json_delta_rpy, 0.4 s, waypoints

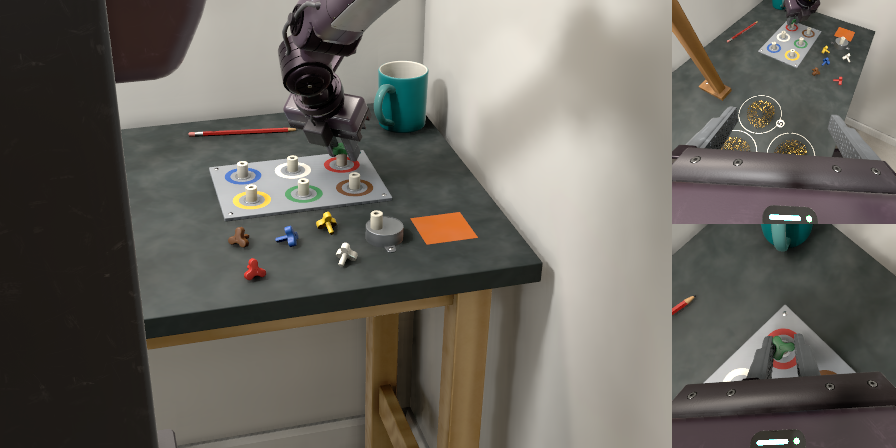R 607 -397 31, 42 -35 -84, -65 -76 0, 24. L 402 82 205, 35 -72 -60, -91 -42 -2, 110. Camera -745 -58 708, 84 -20 -50, -24 -97 -1

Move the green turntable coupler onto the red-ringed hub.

{"right": {"position": {"x": 0.0, "y": 0.4, "z": -1.8}, "grip": 0.43}, "left": {"position": {"x": -0.4, "y": 0.4, "z": -0.2}, "rotation": {"roll": 0.0, "pitch": -0.1, "yaw": 0.0}}}
